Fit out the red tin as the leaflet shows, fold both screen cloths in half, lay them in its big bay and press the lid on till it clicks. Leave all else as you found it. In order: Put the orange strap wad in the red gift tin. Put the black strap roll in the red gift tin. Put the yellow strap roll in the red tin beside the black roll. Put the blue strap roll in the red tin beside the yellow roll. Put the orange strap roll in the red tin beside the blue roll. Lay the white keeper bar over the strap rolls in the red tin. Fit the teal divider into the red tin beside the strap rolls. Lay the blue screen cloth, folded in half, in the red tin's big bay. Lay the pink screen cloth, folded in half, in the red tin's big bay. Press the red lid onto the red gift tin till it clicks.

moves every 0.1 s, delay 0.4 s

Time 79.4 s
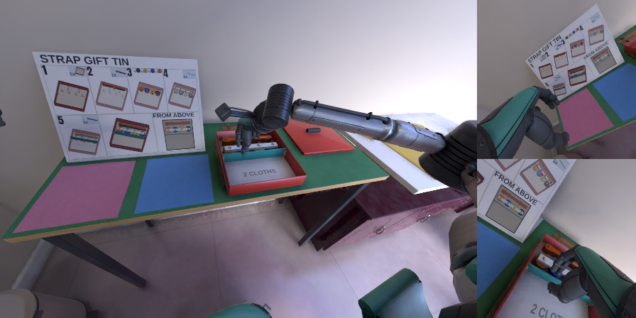C544 R501577348492600502481496598031t515523624i523569625m506569625r490541560l479539555e592534301 L408542301505600502526501404050t515484624i523419625m506419625r490460565l479461559e372535213 E478530

R472512483499497503500r500500501l501500502e480505510 L528539523501503498500
R480510488499498502500 L527539522501503498500
R489507492499498501500 L527539521501503498500
R495502497l500500501 L526536522501503498500
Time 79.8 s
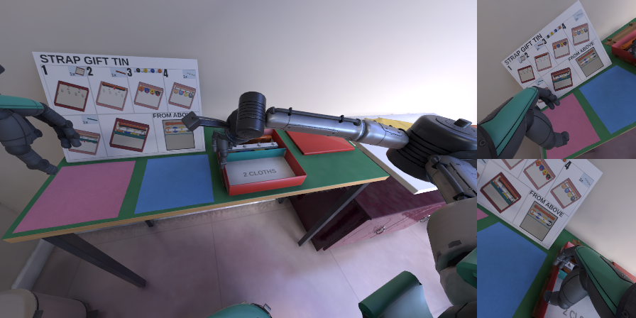C544 R486579339488599499475498597056t515511624i523582625m506582625r490540565l478539557e584535306 L419557309508600503522501402056t515489624i524418625m506418625r490460566l479461560e373540219 E478530

L523531518501503498500e510513516
L516523513501502499500
L509513508501501500500
hold
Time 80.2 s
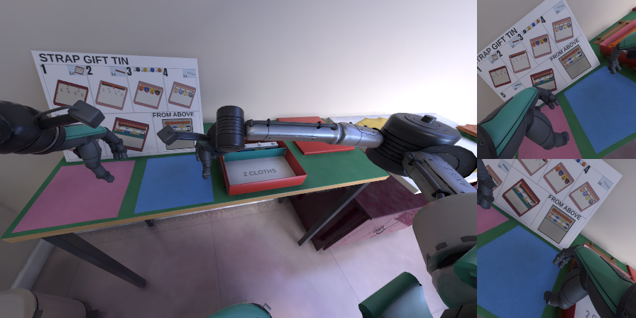C544 R476583333486599497471499596057t515511624i524582625m506583625r490540566l479539559e577537310 L433576320512599503516501401056t515489624i524418625m506418625r490460566l479461560e379551231 E478530

hold
hold
hold
hold
